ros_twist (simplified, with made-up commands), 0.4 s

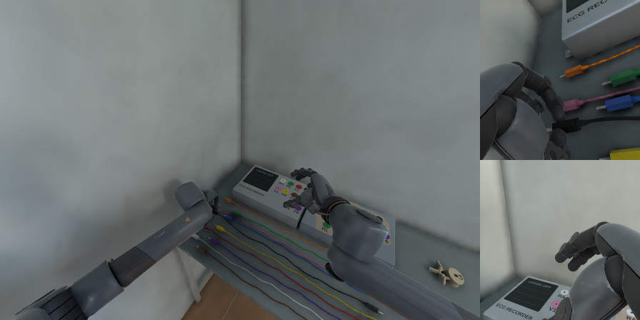R 544 -138 254, 51 53 -68, 86 -38 34, 80, tips 17 -2 124, 28 94 125, 6 95 125, -13 40 67. L 630 127 35, -1 -2 -100, -99 15 0, 0, tips 17 -34 107, 25 -57 109, 6 -45 63, -13 -42 57. Base. Camera 137 3 667, 80 2 -61, 3 -100 0

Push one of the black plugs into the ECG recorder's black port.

right_twist: {linear: {x: 0.017, y: 0.030, z: -0.029}, angular: {x: 0.00, y: 0.00, z: 0.00}}
right_gripper: {position: 0.047}
right_thumb: {thumb_x: 0.000, thumb_y: 0.037, thumb_z: 0.000}
right_index: {index_x: -0.004, index_y: -0.037, index_z: 0.001}
right_middle: {middle_x: 0.000, middle_y: -0.040, middle_z: 0.000}
right_ring: {ring_x: 0.000, ring_y: 0.000, ring_z: 0.000}
left_twist: {linear: {x: -0.019, y: -0.120, z: 0.120}, angular: {x: -0.41, y: 0.38, z: -0.09}}
left_gripper: {position: 0.000}
left_thumb: {thumb_x: 0.000, thumb_y: 0.000, thumb_z: 0.000}
left_index: {index_x: 0.000, index_y: 0.000, index_z: 0.000}
left_middle: {middle_x: 0.000, middle_y: 0.000, middle_z: 0.000}
left_ring: {ring_x: 0.000, ring_y: 0.000, ring_z: 0.000}
cmd_vel: {linear: {x: 0.000, y: 0.000}, angular: {z: 0.000}}
